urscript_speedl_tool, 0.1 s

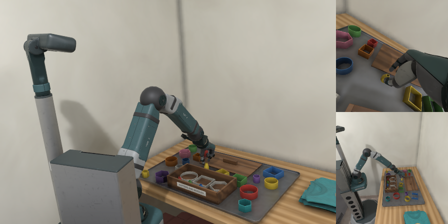R 138 725 1488, -12 98 16, 78 0 62, 12, tips 15 28 124, 16 66 125, 6 43 74. Camera 780, -2 29 96, 100 8 0

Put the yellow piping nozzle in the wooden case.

speedl(in_tool([-0.008, 0.002, 0.053, 0.00, 0.00, 0.00]), a=5)
rq_move(223)
set_thumb([0.000, 0.000, 0.000])
set_index([0.000, 0.000, 0.000])
set_middle([0.000, 0.000, 0.000])
